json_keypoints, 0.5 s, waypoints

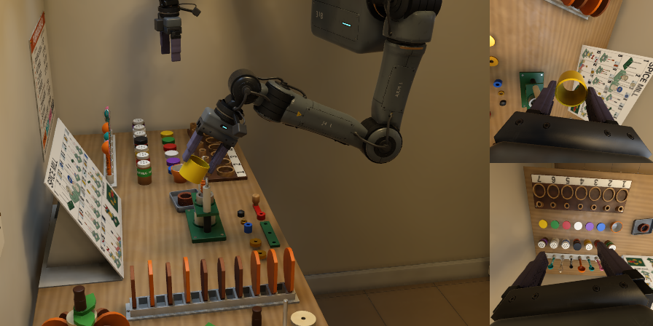R 361 -534 344, 0 0 -100, 0 100 0, 94. L 515 124 253, 50 -12 -86, 83 -20 51, 57. Base. Camera 1014 1463 868, -38 -83 -40, -91 41 1
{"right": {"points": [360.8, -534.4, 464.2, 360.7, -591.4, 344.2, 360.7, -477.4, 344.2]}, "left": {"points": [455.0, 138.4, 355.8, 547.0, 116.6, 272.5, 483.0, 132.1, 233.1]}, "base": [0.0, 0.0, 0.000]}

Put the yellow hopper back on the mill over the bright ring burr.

{"right": {"points": [361.0, -534.4, 464.2, 360.9, -591.3, 344.2, 361.0, -477.3, 344.3]}, "left": {"points": [463.8, 109.1, 361.3, 569.5, 84.0, 300.2, 523.5, 94.8, 252.9]}}
